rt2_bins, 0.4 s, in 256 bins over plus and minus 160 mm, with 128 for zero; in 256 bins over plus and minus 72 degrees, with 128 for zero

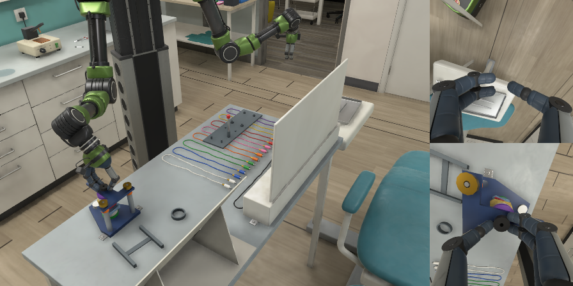R 541 -442 134, 0 0 -100, -79 -61 1, 22, tips 0 -21 143, 12 18 145, -12 17 145. L 163 709 181, 0 0 -100, -60 80 -1, 17, tips 0 18 130, 12 -17 131, -12 -16 130. Base. Camera 1532 -634 909, -71 44 -55, 55 84 -3

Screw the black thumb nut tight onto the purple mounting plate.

0 128 128 128 128 128 150 253 128 152 116 128 109 120 128 109 120 128 128 128 128 128 128 220 128 128 128 128 128 128 128 128 128 128 128 128
